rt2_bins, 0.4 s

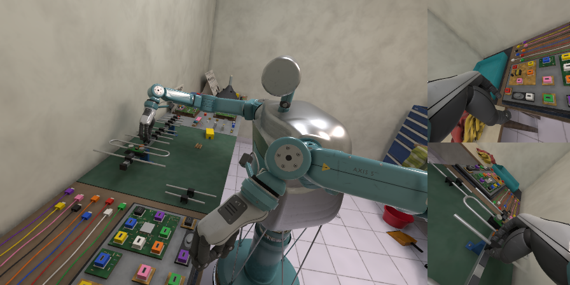R 635 -225 903, 2 1 -100, 30 95 1, 12, tips 14 33 124, 24 60 125, 6 61 125. L 385 471 1016, 0 0 -100, -86 -50 0, 21, tips 15 -22 124, 15 -72 125, 7 -43 74. Base. Camera 451 733 1376, -12 -89 -44, -99 7 14

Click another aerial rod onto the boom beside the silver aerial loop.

0 128 128 117 129 126 124 255 128 128 128 128 128 128 128 128 128 128 128 128 128 128 128 200 128 128 128 128 128 128 128 128 128 128 128 128
